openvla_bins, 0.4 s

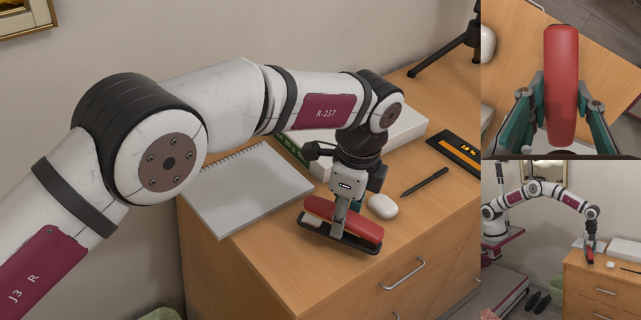R 171 100 842, -1 73 68, -46 60 -65, 34. Camera 712, 2 -73 -68

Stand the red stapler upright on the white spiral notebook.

125 125 130 128 125 125 51
